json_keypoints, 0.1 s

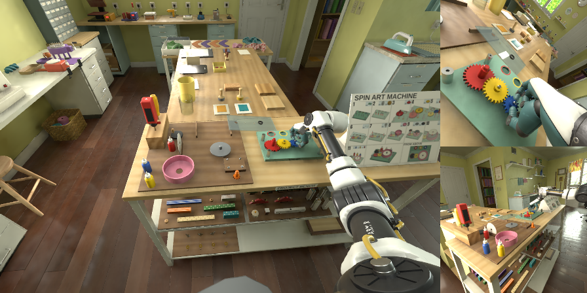R 528 -601 39, 4 -1 -100, 99 -9 4, 4, tips 18 34 106, 18 63 107, 6 44 68, -10 41 60, -21 41 54. Base. Head -23 42. Camera 75 -39 617, 67 -28 -69, -39 -92 0
{"arm": {"points": [523.4, -599.7, 159.1, 516.4, -599.6, 38.7, 540.1, -601.8, 39.7], "thumb": [18.0, 34.4, 105.6], "index": [17.8, 62.5, 107.3], "middle": [6.2, 44.0, 67.8], "ring": [-9.9, 41.5, 60.5], "little": [-21.0, 40.7, 54.5]}, "base": [0.0, 0.0, 0.000], "head": [-0.399, 0.740]}

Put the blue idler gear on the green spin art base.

{"arm": {"points": [523.4, -599.7, 158.4, 514.9, -599.6, 38.0, 541.5, -602.0, 39.1], "thumb": [18.0, 31.4, 106.5], "index": [17.8, 64.6, 107.3], "middle": [6.2, 44.2, 67.8], "ring": [-10.0, 41.5, 60.6], "little": [-20.6, 40.8, 54.5]}, "base": [-0.1, -0.1, 0.000]}
